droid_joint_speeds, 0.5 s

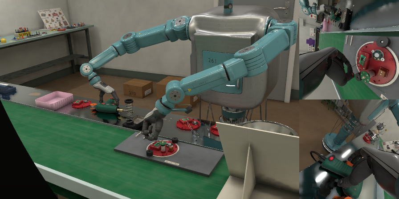R joints 60 71 -73 50 121 -92 -138, 362 -553 10, 0 0 -100, -31 95 0, 72, tips 15 3 124, 21 90 125, 4 91 125. L joints 94 3 -109 59 99 -34 -59, 622 -55 56, 49 8 -87, 18 97 19, 0, tips 18 -41 106, 20 -51 108, 6 -45 64. Torso joints 230. Base. Camera 1399 627 624, -71 -61 -36, -63 77 -6

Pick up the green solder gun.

[0.00, 0.00, 0.00, 0.00, 0.00, 0.00, 0.00, 0.40, 0.000, 0.016, 0.000, 0.000, -0.016, 0.000, 0.000, -0.017, -0.001, 0.00, 0.00, 0.00, 0.00, 0.00, 0.00, 0.00, 1.00, 0.000, 0.000, 0.000, 0.000, 0.000, 0.000, 0.000, 0.000, 0.000, 0.000, 0.000, 0.000, 0.000]
